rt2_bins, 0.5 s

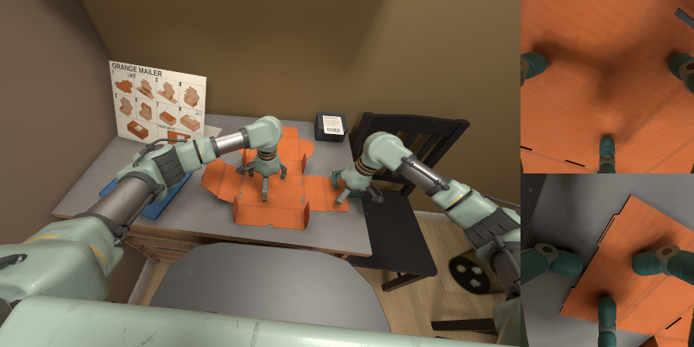R 501 -244 3, 0 15 -99, 0 99 15, 48, tips 0 -32 132, 27 16 133, -28 16 132. L 521 21 16, 0 -1 -100, 50 87 -1, 117, tips 0 67 146, 58 -33 146, -57 -33 146. Base. Head 5 52. Camera 96 5 615, 61 5 -79, 9 -100 0

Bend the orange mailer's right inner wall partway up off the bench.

0 129 136 127 129 128 128 168 128 128 128 128 128 128 128 128 128 128 128 128 128 128 128 45 128 128 129 127 127 129 127 128 129 128 128 128 128 128
